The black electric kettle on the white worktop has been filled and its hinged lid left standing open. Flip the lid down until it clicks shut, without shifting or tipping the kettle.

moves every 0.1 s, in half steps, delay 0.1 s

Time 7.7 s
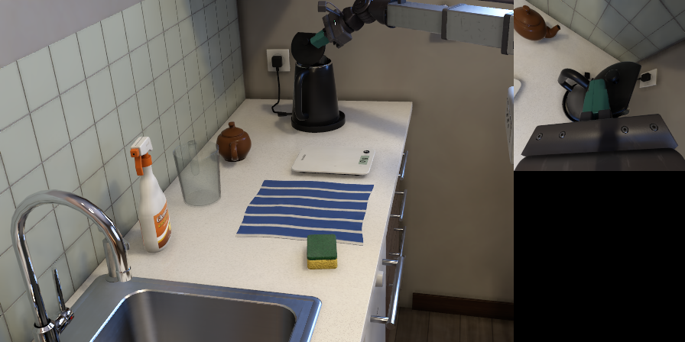C526 R534628737421555528487441580000e588601703

R522540555491500472500
R516546544488500467500
R510544531488500465500
R506538520490502469500
R502532511491502474500
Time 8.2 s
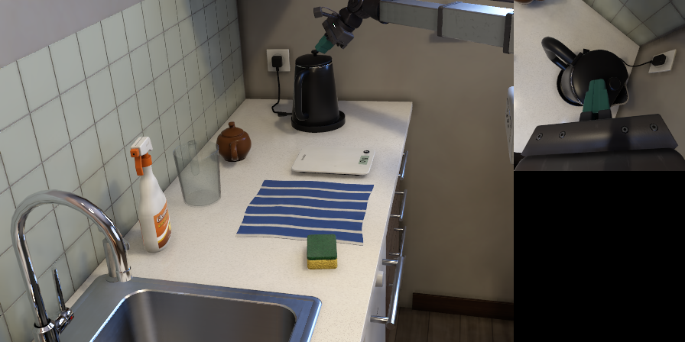C526 R538638747438575522474453585000e583601716

R501524504492500478500
R501520504493500482500
R502516502495500485500
R500514502494500487500
R500512502496500489500
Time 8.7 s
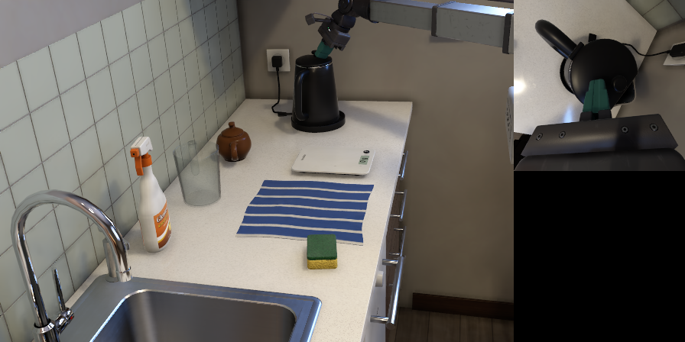C526 R538642748451585518468463587000e577601719

R502508502497500493500
R500508500
hold
R497504504500500500510
R499504506498500500505
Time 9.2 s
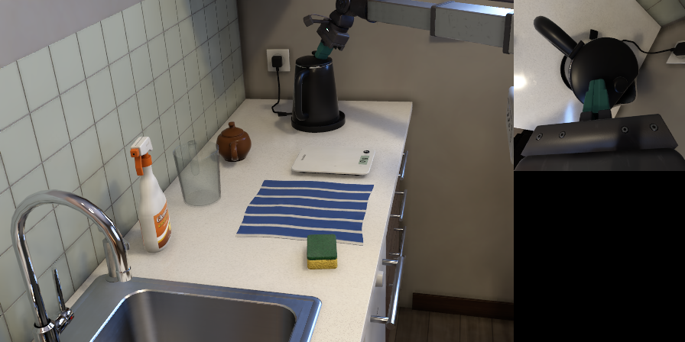C526 R538642748452586519467463587000e576601719

hold
hold
R498504502498500500500
R498506500498500500500
R498500502502502502500
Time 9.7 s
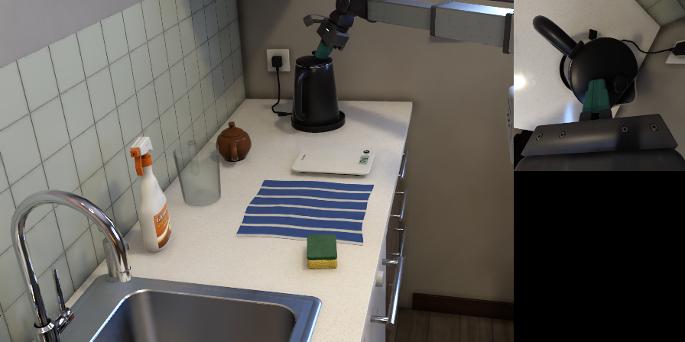C526 R538642748452586519467462587000e576601719

R499496504507504507500
R500488502514506513500
R502478498519508516540
R505468497525508519540
R512460492528510522540
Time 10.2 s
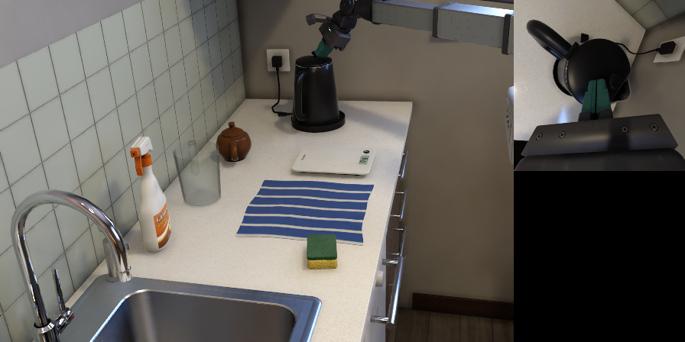C526 R539639748445577532476449583000e580601713

R519454485530512522540
R531452476530512522540
R548454465528512522540
R564460453525510519540
R576468446520510514540
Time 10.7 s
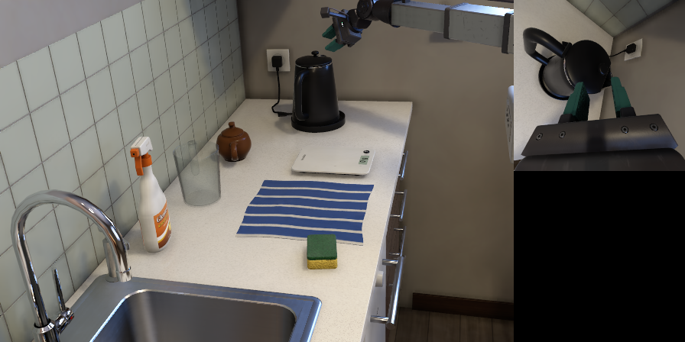C526 R548628742437557554494428569044e593601696

R581478442514508511540
R574486447507506505540
R563494457504504503500
R547498468
R531500478500502500500
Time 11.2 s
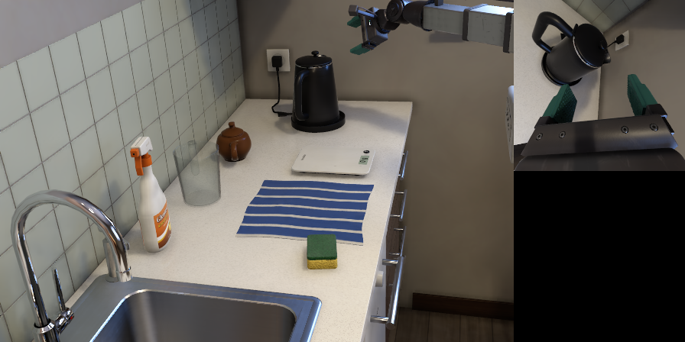C526 R565625730437550560501423564089e610601680

R514500489500502500500
hold
hold
hold
hold
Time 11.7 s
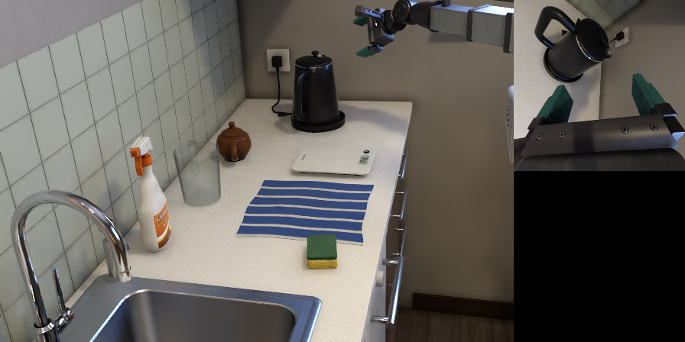C526 R567625728438550561502423564093e611601678

hold
hold
hold
hold
hold
